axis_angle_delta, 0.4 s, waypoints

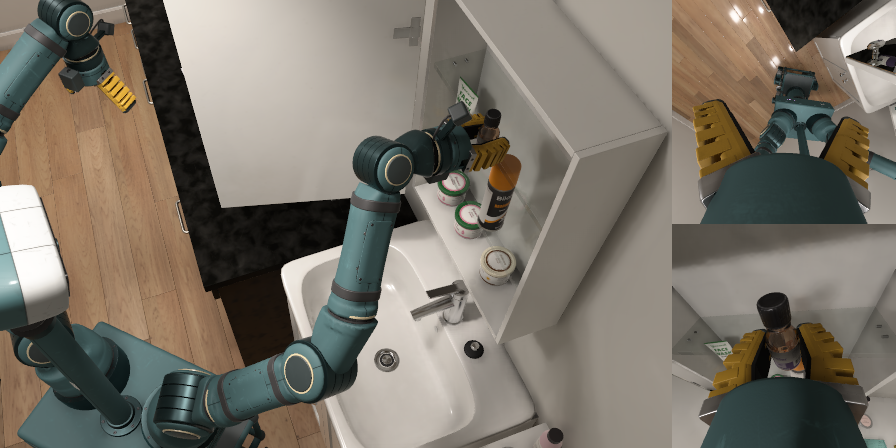R 516 -548 1572, 78 -58 -25, -60 -80 0, 28. L 435 180 1435, 0 0 -100, 0 -100 0, 87. Camera -192 -642 2330, 50 26 -82, 43 -90 -2

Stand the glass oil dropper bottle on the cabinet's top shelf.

right position: 4.6 -3.4 -1.5; rotation: -0.46 -0.88 0.11 0.1; gripper: 0.4
left position: 0.0 0.0 0.0; gripper: 8.7
